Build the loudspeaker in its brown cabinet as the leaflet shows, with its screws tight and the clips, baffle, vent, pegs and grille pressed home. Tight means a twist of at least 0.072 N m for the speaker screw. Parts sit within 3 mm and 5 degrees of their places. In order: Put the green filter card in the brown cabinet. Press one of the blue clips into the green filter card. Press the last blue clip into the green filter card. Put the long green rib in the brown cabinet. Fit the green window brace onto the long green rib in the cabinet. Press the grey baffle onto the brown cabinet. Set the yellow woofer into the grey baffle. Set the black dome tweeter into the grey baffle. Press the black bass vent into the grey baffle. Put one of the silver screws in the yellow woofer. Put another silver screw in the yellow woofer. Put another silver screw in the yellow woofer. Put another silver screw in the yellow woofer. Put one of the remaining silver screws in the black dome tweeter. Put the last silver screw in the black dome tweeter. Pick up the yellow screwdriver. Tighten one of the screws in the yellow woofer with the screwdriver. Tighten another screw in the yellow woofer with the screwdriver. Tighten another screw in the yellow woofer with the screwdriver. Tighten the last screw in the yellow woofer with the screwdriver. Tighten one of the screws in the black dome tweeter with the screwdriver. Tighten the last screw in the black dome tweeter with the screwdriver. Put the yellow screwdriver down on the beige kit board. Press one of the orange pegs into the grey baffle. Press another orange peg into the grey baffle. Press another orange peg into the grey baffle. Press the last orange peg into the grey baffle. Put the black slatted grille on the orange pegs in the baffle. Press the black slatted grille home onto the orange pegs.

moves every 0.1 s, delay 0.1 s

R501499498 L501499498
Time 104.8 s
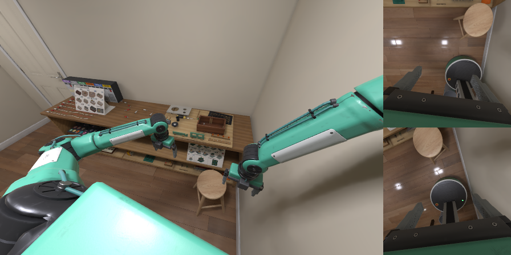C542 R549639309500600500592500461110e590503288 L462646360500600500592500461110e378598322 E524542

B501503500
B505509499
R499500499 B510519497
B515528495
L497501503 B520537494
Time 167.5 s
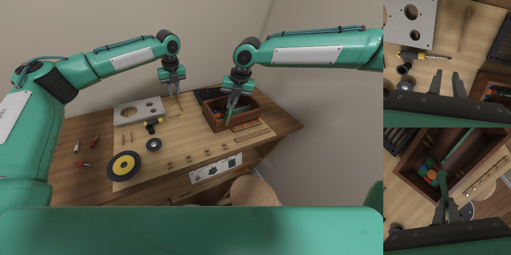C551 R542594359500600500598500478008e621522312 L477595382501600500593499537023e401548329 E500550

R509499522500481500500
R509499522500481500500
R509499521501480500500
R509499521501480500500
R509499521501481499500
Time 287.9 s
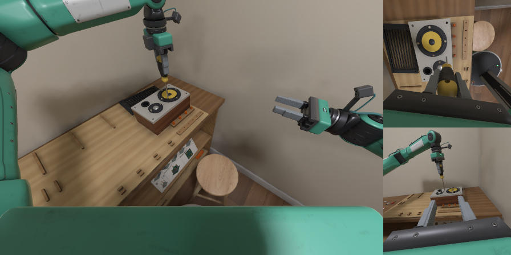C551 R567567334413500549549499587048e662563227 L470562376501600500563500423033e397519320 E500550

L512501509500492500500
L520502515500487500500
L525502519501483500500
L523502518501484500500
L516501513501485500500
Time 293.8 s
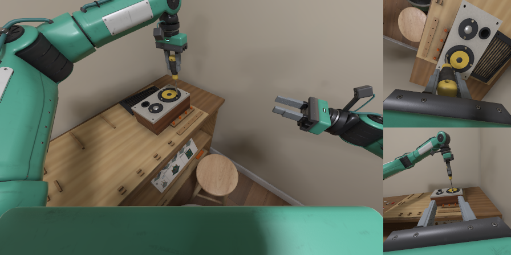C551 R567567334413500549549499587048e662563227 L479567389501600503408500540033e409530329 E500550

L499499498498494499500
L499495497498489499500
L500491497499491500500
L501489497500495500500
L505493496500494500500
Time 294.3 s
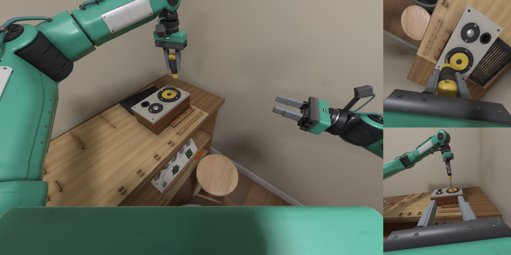C551 R567567334413500549549499587048e662563226 L479565388501600501405501531033e410530329 E500550

L507498495500491500500
L507500495500491500500
L504500496500489500500e505495500
L501499496500474500500
L500498497500457500500
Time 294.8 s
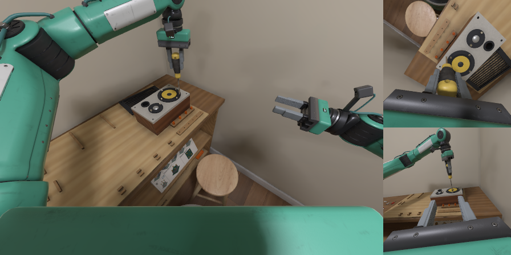C551 R567567334413500549549499587048e662563226 L482564387501600500401501516033e412528329 E500550

L499499498500448500500e502495499
L499499498500446500500
L499499497500446500500
L499499497500445500500e501494498
L500499498500445500500
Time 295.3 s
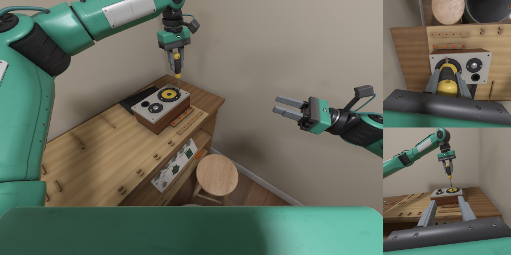C551 R567567334413500549549499587048e662563227 L482564386501600501431501427033e411526328 E500550

L500498498500445500500e503492498
L500499498500446500500
L500499499500446500500e503492498
L501500499500445500500
L501498499500445500500e505492498
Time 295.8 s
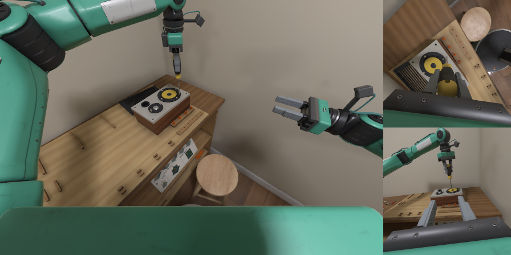C551 R567567334413500549549499587048e662563227 L483564386501600501513500401033e412521327 E500550

L500499499500446500500
L500499499500446499500e504492498
L500499500501446499500
L499498500500445500500e505490497
L499499500500445500500
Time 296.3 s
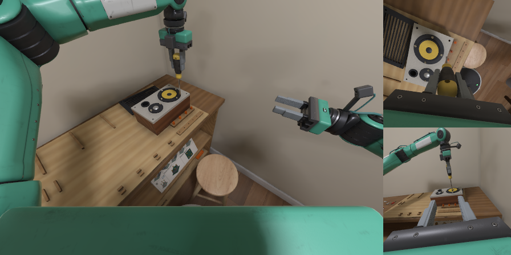C551 R567567334413500549549499587048e662563227 L483564386501600501594499465033e413517325 E500550

L499499500500446500500
L499499500500446500500e506491497
L499499500500445500500
L498498500500445500500e506490496
L498499499500449500500
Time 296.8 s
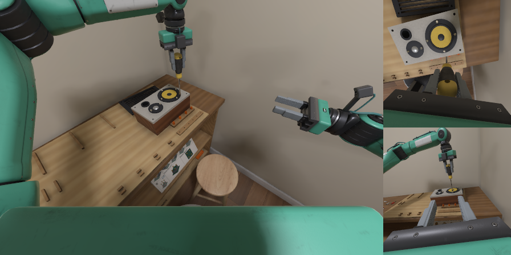C551 R567567334413500549549499587048e662563227 L483564387501600500580499560033e415512324 E500550

L498499499501467500500
L499499499
hold
hold
L490500503500500499500
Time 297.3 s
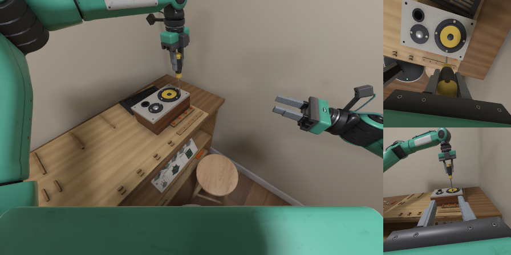C551 R567567334413500549549499587048e662563227 L483564387501600501552499586033e416509322 E500550

L482501507
L484503506
L493504502
L499505499e502501501
L500506498500504500500e503501502
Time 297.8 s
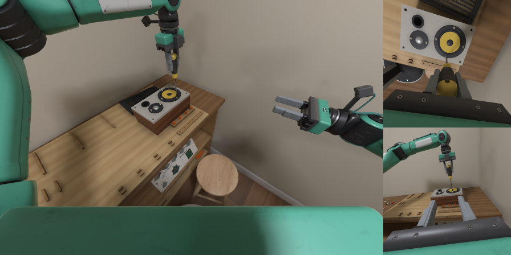C551 R567567334413500549549499587048e662563227 L478566390502600501552498586033e413511323 E500550

L500504498500523500500e501506503
L500501498500544500500e499511505
L499501498500556499500
L499501498500558499500e496513505
L499501498500558499500
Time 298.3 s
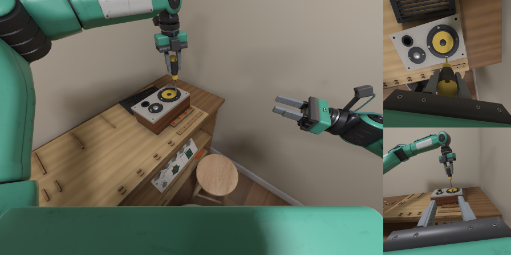C551 R567567334413500549549499587048e662563227 L478567389501600501592499539033e412514324 E500550

L499501498500558500500e498511504
L499501498500558499500
L498500498500558499500e498510504
L498500498500558499500
L498500498501557499500e498509503
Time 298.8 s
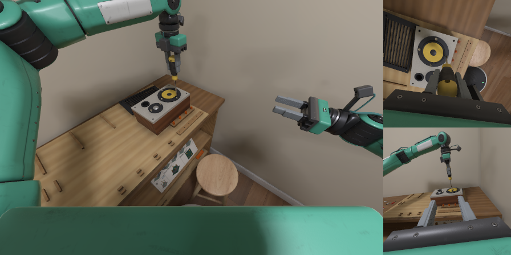C551 R567567334413500549549499587048e662563227 L478567389501600500580499440033e410519326 E500550

L498500498501557500500
L498500499501557500500e499509503
L498500499500558500500
L498500500500558499500e500508503
L498500500500558499500
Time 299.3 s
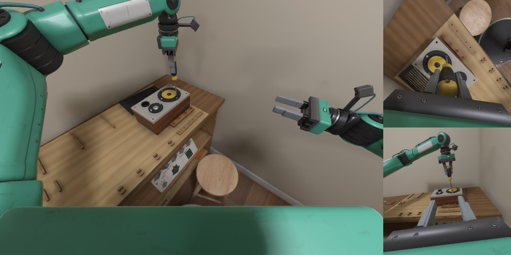C551 R567567334413500549549499587048e662563227 L478567388501600500489500401033e409524327 E500550

L498500500501557499500
L498500500501557499500e500508503
L498500500501558499500
L499500500501558500500e501506502
L499500500501557500500
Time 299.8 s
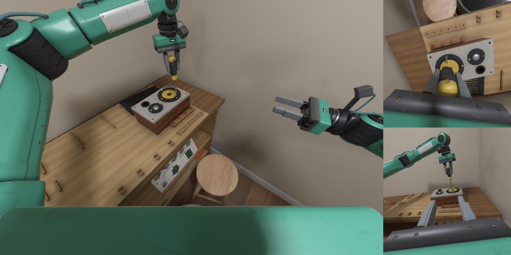C551 R567567334413500549549499587048e662563227 L477567389501600500409501460033e409528328 E500550

L499500500500557499500e503506503
L499500500500554499500
L500500500501535500500
hold
L499500499
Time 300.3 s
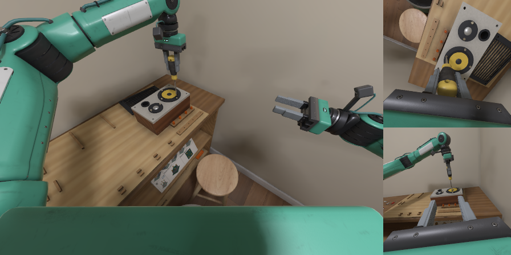C551 R567567334413500549549499587048e662563227 L478567389501600500408501540033e409530329 E500550

L499500499500500499500
hold
hold
L499498499501493500500
L499496498501484500500
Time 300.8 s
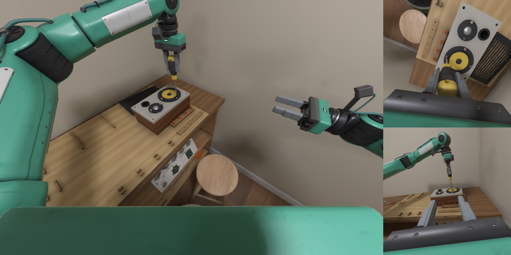C551 R567567334413500549549499587048e662563227 L477567389501600500408501539033e409530329 E500550

L499495498500468500500e502494499
L499496498500453500500e501492498
L499498498500445500500e501493498
L499499497500444500500
L499499497500444500500e501495499
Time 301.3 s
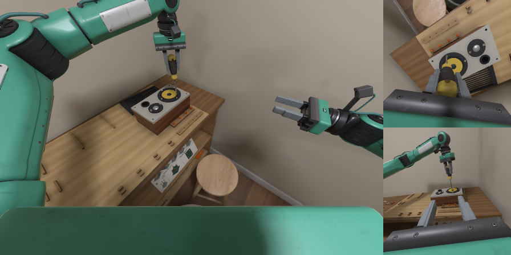C551 R567567334413500549549499587048e662563227 L477566389501600500403501478033e409528328 E500550

L499498498500444500500
L499498498500444500500e502493498
L500499498500444500500
L500499498500444500500e503492498
L500499498499444500500
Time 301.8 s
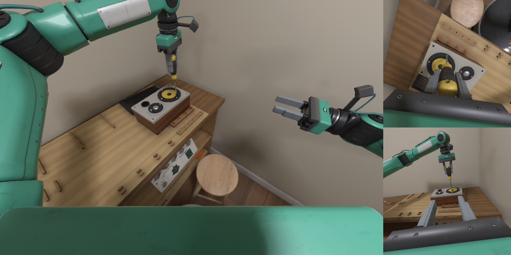C551 R567567334413500549549499587048e662563227 L478566388501600501468501405033e409524327 E500550

L500498499500443500500e505492499
L500499499500444500500
L500499499500444500500e504492498
L500499499500444500500
L500499500500443500500e505492498
